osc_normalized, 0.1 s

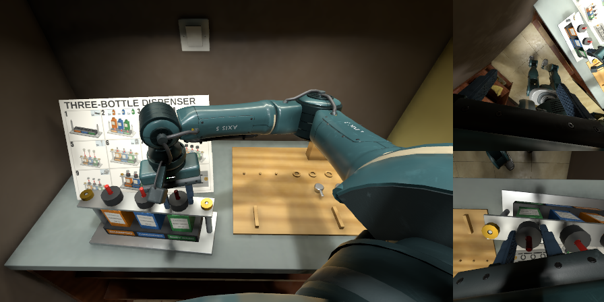R 399 -126 143, 1 0 -100, 37 93 0, 42. L 331 253 542, 0 0 -100, 0 -100 0, 110. Base. Head -35 41. Camera 98 -48 549, 61 -43 -66, -58 -82 0

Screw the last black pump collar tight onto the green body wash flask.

[0.000, 0.000, 0.000, 0.002, 0.004, -0.049, 0.33, 0.000, 0.000, 0.000, 0.000, 0.000, 0.000, -1.00, 0.000, 0.000, 0.000, 0.000, 0.000]
